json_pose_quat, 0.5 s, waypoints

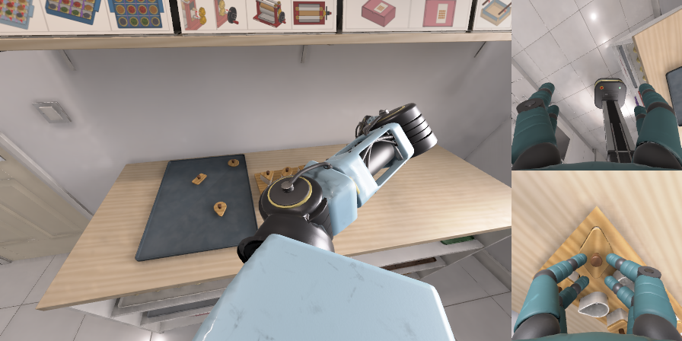R -120 -740 69, 1 1 -100, 19 98 1, 25, tips 19 -21 131, 19 21 131, -19 19 130, -19 -19 130. L 545 190 311, 0 0 -100, 0 -100 0, 112, tips 19 66 131, 19 -66 131, -19 -66 131, -19 66 131. Base. Head -70 42. Camera 80 -81 578, 25 -70 -67, -94 -34 0
{"right": {"position": [-0.120, -0.740, 0.069], "rotation": [0.005, 0.096, 0.995, 0.003], "gripper": 0.025, "thumb": [0.019, -0.021, 0.131], "index": [0.019, 0.021, 0.131], "middle": [-0.019, 0.019, 0.130], "ring": [-0.019, -0.019, 0.130]}, "left": {"position": [0.545, 0.190, 0.311], "rotation": [0.000, -1.000, 0.000, 0.001], "gripper": 0.112, "thumb": [0.019, 0.066, 0.131], "index": [0.019, -0.066, 0.131], "middle": [-0.019, -0.066, 0.131], "ring": [-0.019, 0.066, 0.131]}, "base": [0.000, 0.000, 0.000], "head": [-1.226, 0.733]}

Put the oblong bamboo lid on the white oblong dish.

{"right": {"position": [-0.098, -0.733, 0.096], "rotation": [0.004, 0.102, 0.995, 0.004], "middle": [-0.019, 0.020, 0.131], "ring": [-0.019, -0.020, 0.131]}, "left": {"position": [0.545, 0.190, 0.312]}, "head": [-1.225, 0.733]}
